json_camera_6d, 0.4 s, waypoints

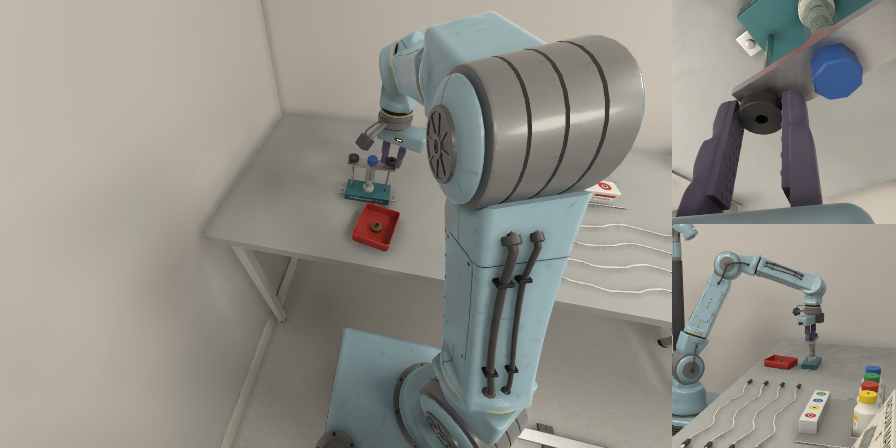R 121 -157 579, 0 61 79, -83 -44 34, 24. Camera 489, 0 -61 -79
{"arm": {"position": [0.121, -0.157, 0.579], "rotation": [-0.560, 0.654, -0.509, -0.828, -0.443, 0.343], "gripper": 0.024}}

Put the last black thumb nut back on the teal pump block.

{"arm": {"position": [0.131, -0.161, 0.583], "rotation": [-0.997, 0.059, -0.051, -0.078, -0.790, 0.609], "gripper": 0.000}}
